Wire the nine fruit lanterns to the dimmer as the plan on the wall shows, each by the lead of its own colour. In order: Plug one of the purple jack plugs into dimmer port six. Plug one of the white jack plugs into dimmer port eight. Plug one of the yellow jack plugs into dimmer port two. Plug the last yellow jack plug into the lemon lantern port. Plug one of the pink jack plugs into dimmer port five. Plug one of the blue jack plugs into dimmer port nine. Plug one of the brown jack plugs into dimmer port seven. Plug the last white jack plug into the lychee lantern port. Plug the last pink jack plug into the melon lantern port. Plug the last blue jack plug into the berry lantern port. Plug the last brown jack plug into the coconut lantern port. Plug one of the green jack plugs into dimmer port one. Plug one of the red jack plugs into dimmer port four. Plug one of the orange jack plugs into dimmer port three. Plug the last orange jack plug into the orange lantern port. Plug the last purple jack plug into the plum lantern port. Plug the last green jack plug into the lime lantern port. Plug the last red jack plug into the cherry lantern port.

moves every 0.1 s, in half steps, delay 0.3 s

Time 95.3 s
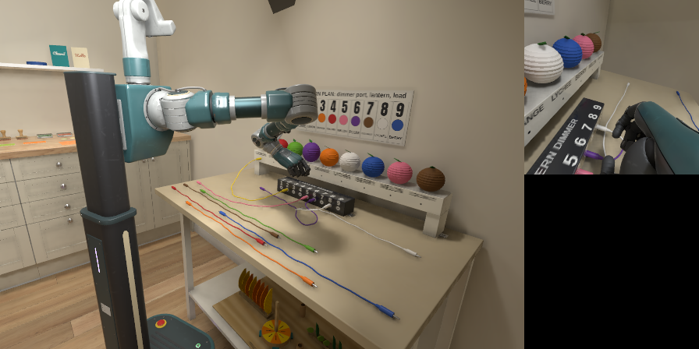C517 R542580510544588516560485421014t517526607i517568608m506543574r490540566l478539560e528508453

B486481500
B481474500
B476467500
B472461501
B469457501
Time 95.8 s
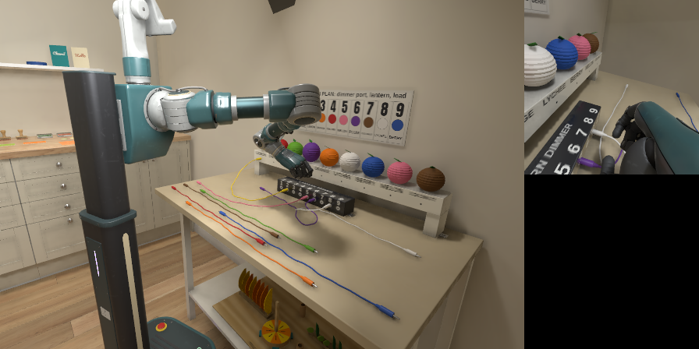C517 R546580502544588516560484421014t517526607i517568608m506543574r490540566l478539560e532508444

B466454500
B464451500
R496498499 B464450500
B464450501
B465452501
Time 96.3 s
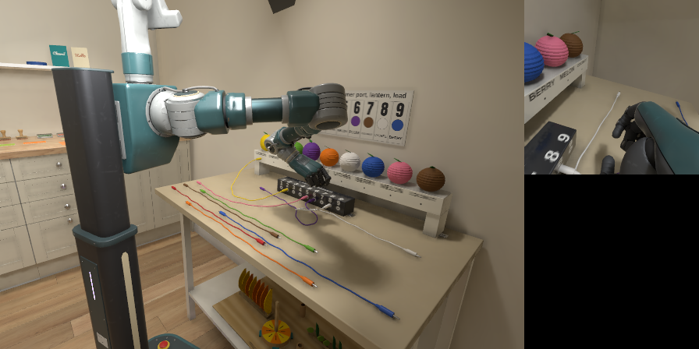C517 R556580480544588516560484421014t517526607i517568608m506543574r490540566l478539560e541508425

B467454501
B470458500
B473463500
B477469500
B482476500
